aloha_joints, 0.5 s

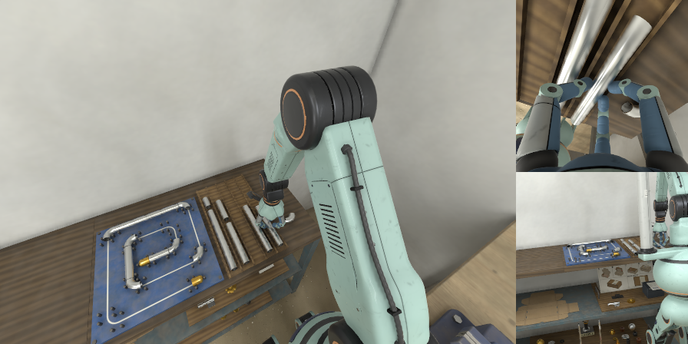R joints 8 32 120 3 21 79, 393 -58 826, 0 0 -100, 1 -100 0, 24, tips 0 -24 146, 14 11 143, -14 11 143. Torso joints 276. Base. Camera 45 173 1528, 63 -32 -71, -45 -89 0
[0.135, 0.551, 2.096, 0.048, 0.363, 1.383, 0.17, 0.000, -0.024, 0.146, 0.014, 0.011, 0.143, -0.014, 0.011, 0.143, 0.276, 0.000, 0.000, 0.000]

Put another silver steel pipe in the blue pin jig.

[0.135, 0.550, 2.096, 0.047, 0.363, 1.384, 0.04, 0.000, -0.011, 0.141, 0.007, 0.004, 0.140, -0.006, 0.003, 0.139, 0.276, 0.000, 0.000, 0.000]
